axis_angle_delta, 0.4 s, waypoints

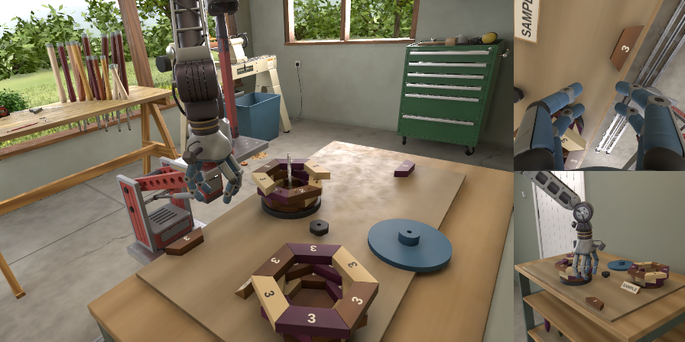R 670 -323 118, 0 1 -100, -93 -37 -1, 47, tips 18 -32 146, 18 32 147, -18 32 147, -18 -32 146. Base. Camera 1175 -736 472, -61 67 -43, 76 64 -8

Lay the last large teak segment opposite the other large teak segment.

position: -2.1 -8.5 -5.3; rotation: -0.02 0.01 -1.00 25.2; gripper: 4.7; index: 0.0 -0.1 0.0; middle: 0.0 0.0 0.0; ring: 0.0 0.0 0.0
base: 0.0 0.0 0.0
